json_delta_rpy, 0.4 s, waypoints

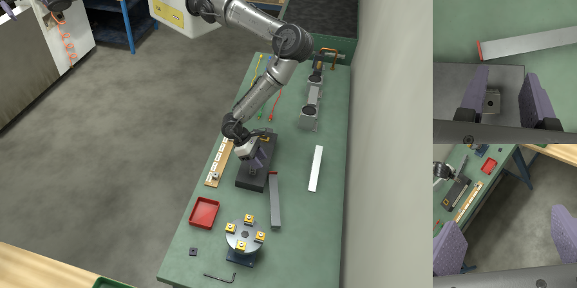R 593 -12 600, 5 79 -61, 94 -24 -25, 94. L 205 645 128, -25 58 -78, 92 39 0, 36. Base. Camera 849 1121 1026, -47 -51 -72, -73 68 -1

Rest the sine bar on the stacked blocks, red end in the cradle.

{"right": {"position": {"x": 0.0, "y": 0.0, "z": -0.1}}, "left": {"position": {"x": 10.7, "y": 42.0, "z": -8.0}, "rotation": {"roll": -0.1, "pitch": 0.1, "yaw": -25.1}, "grip": 0.52}, "base": {"forward": 0.0, "left": -0.2, "turn_left": 0.0}}
